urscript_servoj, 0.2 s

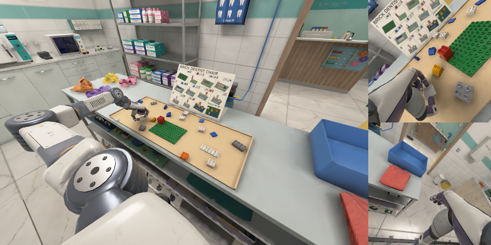R joints -50 79 98 115 94 -100 15, 351 -485 308, 0 0 -100, 100 0 0, 96, tips 15 -12 123, 21 106 124, 4 106 125, -13 107 122, -28 104 102. L joints 99 116 -106 78 112 -52 -42, 287 738 25, -1 0 -100, -100 -7 1, 15, tips 17 -26 107, 17 -68 107, 6 -44 67, -10 -41 59, -21 -40 53. Torso joints 655. Base. Head 52 39. Camera 103 68 518, 48 61 -63, 78 -62 0
servoj([-0.8675, 1.3842, 1.7089, 2.0119, 1.6461, -1.7504, 0.2606]) # right
rq_move(0) # right
set_thumb([0.015, -0.012, 0.123]) # right
set_index([0.021, 0.106, 0.124]) # right
set_middle([0.004, 0.106, 0.125]) # right
set_ring([-0.013, 0.107, 0.122]) # right
set_little([-0.028, 0.104, 0.102]) # right
servoj([1.7204, 2.0196, -1.8484, 1.3674, 1.9541, -0.9043, -0.7406]) # left
rq_move(216) # left
set_thumb([0.017, -0.026, 0.107]) # left
set_index([0.017, -0.068, 0.107]) # left
set_middle([0.006, -0.044, 0.067]) # left
set_ring([-0.010, -0.041, 0.059]) # left
set_little([-0.021, -0.040, 0.053]) # left
set_torso([0.655])
set_base([0.000, 0.000, 0.0000])
set_head([0.9013, 0.6818])

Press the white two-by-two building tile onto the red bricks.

servoj([-0.8676, 1.3853, 1.7088, 2.0129, 1.6460, -1.7504, 0.2623]) # right
servoj([1.7021, 2.0250, -1.7629, 1.4092, 1.9069, -0.9566, -0.6708]) # left
rq_move(255) # left
set_thumb([0.018, -0.040, 0.100]) # left
set_index([0.019, -0.055, 0.101]) # left
set_middle([0.006, -0.044, 0.064]) # left
set_ring([-0.010, -0.042, 0.057]) # left
set_little([-0.021, -0.041, 0.051]) # left
set_base([0.000, 0.000, 0.0002])
